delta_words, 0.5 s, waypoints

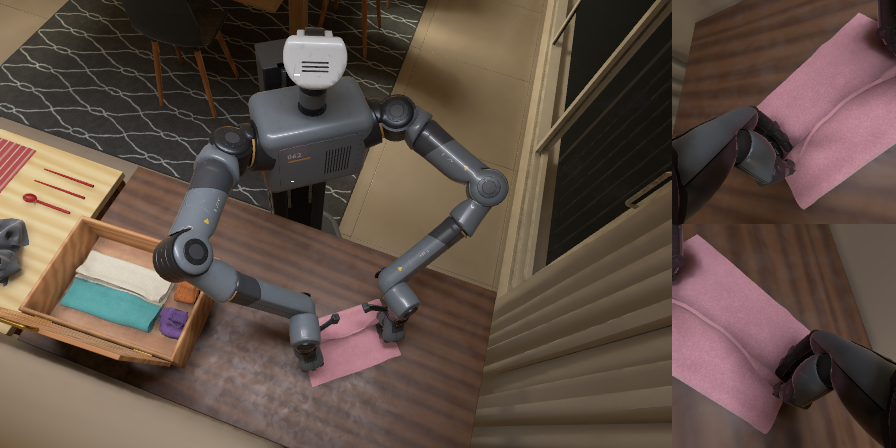R 17 1245 231, -17 87 46, 29 49 -82, 9, tips 17 34 123, 25 60 124, 6 60 124, -14 59 121. L 230 1247 306, -14 87 48, -23 -50 83, 12, tips 17 -33 123, 25 -61 124, 6 -61 124, -14 -61 121. Base. Camera 2074, 7 89 45, 100 -8 0

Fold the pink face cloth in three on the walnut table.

R right 2 near 6 tipaway 0 open 14t500493500i500507500m500507500r500507500 L right 2 down 1 near 6 open 13t500506500i500493500m500493500r500494500 B500500500
